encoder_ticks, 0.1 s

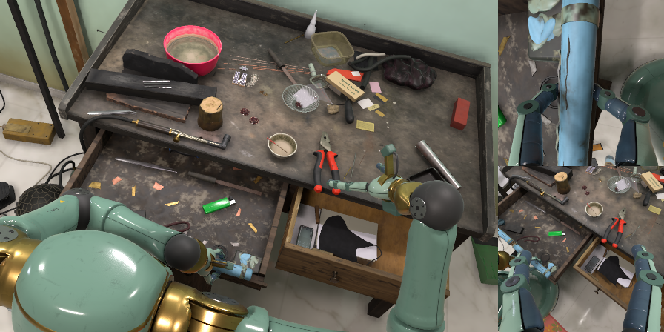R joints 42 81 23 106 112 -93 78, 379 -327 374, 59 49 -64, 64 -77 1, 83, tips 0 -50 96, 0 49 97. L joints 62 6 -87 119 -153 89 -82, 301 -139 31, 33 -39 -86, -94 0 -35, 15, tips 0 11 94, 0 -14 97. Torso joints 163. Camera -109 -190 979, 59 5 -81, 25 -96 13
2525,2971,2306,3256,3327,992,2931,83,0,-50,96,0,49,97,2753,2118,1054,3403,303,3057,1121,15,0,11,94,0,-14,97,163

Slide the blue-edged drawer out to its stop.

2525,2969,2307,3257,3326,991,2931,83,0,-49,96,0,49,97,2755,2117,1053,3411,303,3063,1122,0,0,10,94,0,-13,97,163
